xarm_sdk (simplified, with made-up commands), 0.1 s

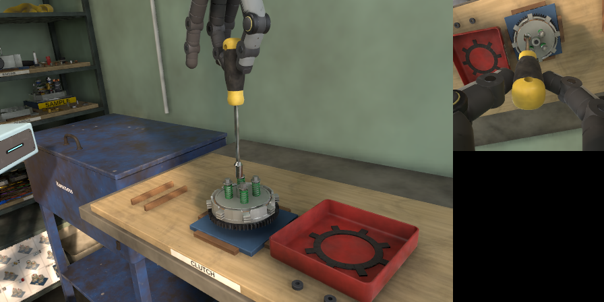R 703 -24 332, -2 -2 -100, -56 83 0, 26, tips 0 -26 175, 30 95 176, 0 23 177, -30 95 176. Camera 723 -590 371, -7 94 -32, 100 5 -7
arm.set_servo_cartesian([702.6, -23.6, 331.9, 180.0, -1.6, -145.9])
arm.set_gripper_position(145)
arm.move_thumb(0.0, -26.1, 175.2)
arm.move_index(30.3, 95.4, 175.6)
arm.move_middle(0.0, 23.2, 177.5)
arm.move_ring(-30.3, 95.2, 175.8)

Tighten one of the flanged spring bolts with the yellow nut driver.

arm.set_servo_cartesian([702.6, -24.4, 328.7, 179.7, -0.5, -146.4])
arm.set_gripper_position(64)
arm.move_thumb(0.0, -13.2, 170.6)
arm.move_index(30.3, 95.0, 175.8)
arm.move_middle(0.0, 1.4, 169.5)
arm.move_ring(-30.3, 94.9, 176.0)
